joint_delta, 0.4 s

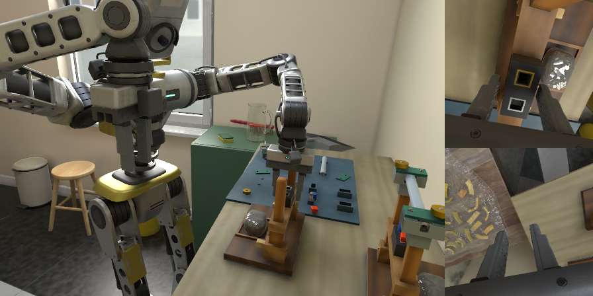R joints 139 60 -117 98 -65 104 -157, 403 -329 342, 0 0 -100, -20 98 0, 29. L joints 106 18 -113 83 -72 74 -12, 486 64 147, 0 1 -100, -95 -30 0, 48. Torso joints 465. Base. Camera 790 -615 532, -57 75 -34, 79 61 2

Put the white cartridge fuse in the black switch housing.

R499500500500500500500500 L539505528490530550488500
